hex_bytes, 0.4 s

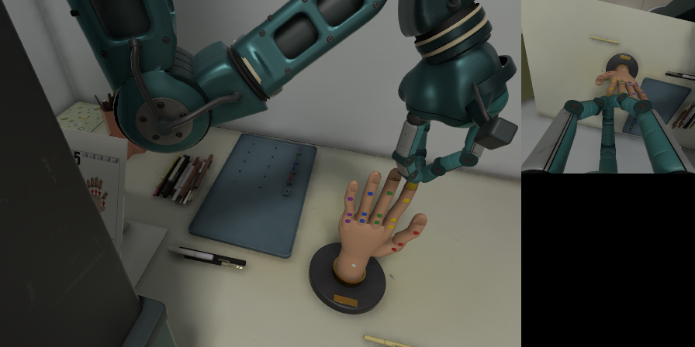R 212 268 307, 9 100 -1, -83 8 55, 0, tips 0 -4 151, 6 4 151, -6 4 152. Base. Camera 553, 2 67 74, 100 -3 0

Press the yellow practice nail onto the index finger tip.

806811870800800800DB5800800800800800800800800800800800800
